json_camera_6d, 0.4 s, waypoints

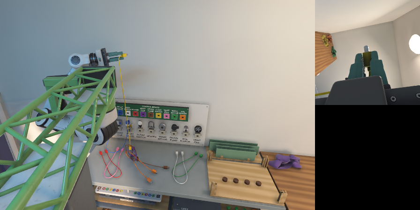R -192 -259 1015, 98 -17 11, -12 -90 -42, 15. Base. Camera 930, 0 -91 -42
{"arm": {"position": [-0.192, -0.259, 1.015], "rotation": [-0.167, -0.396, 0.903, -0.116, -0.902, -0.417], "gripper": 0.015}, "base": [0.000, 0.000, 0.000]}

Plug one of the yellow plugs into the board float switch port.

{"arm": {"position": [-0.133, -0.189, 1.141], "rotation": [-0.241, -0.336, 0.911, -0.109, -0.923, -0.369], "gripper": 0.000}, "base": [0.000, 0.000, 0.000]}
